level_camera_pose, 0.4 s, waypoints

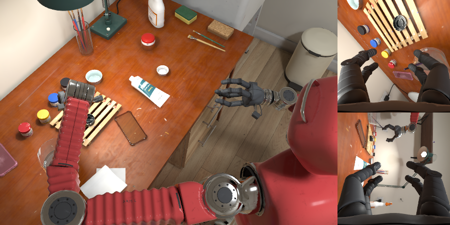R 228 947 725, -99 -14 1, 13 -97 -18, 56, tips 19 -36 147, 18 36 147, -18 35 147, -18 -36 147. L -296 965 632, -34 88 32, 30 43 -86, 81, tips 19 52 147, 18 -46 146, -18 -46 146, -18 45 145. Camera 1122, 3 83 55, 100 -4 0
R557737431401486501513403482056t500500500i500500500m500500500r500500500 L426741408466588532530543414081t500500500i500500500m500500500r500500500

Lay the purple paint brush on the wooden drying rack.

R557737431401486501513402482056 L421738398489595529580526446052t500486492i500518484m500518484r500482485
